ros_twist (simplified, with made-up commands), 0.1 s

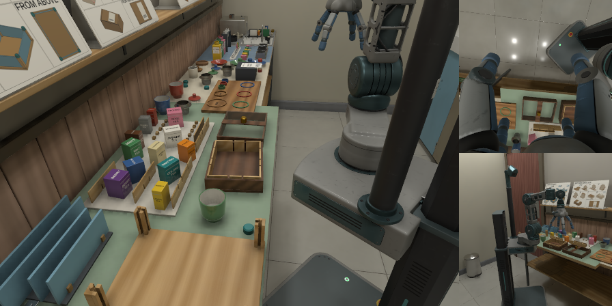R 359 -290 344, 0 0 -100, 0 100 0, 160, tips 0 -93 158, 93 0 158, 0 93 158, -93 0 158. Base. Camera -223 717 600, 64 -55 -54, -67 -75 -2

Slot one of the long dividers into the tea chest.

twist: {linear: {x: 0.000, y: 0.000, z: 0.000}, angular: {x: 0.00, y: 0.00, z: 0.00}}
gripper: {position: 0.160}
thumb: {thumb_x: 0.000, thumb_y: 0.000, thumb_z: 0.000}
index: {index_x: 0.000, index_y: 0.000, index_z: 0.000}
middle: {middle_x: 0.000, middle_y: 0.000, middle_z: 0.000}
ring: {ring_x: 0.000, ring_y: 0.000, ring_z: 0.000}
cmd_vel: {linear: {x: 0.112, y: 0.002}, angular: {z: 0.49}}
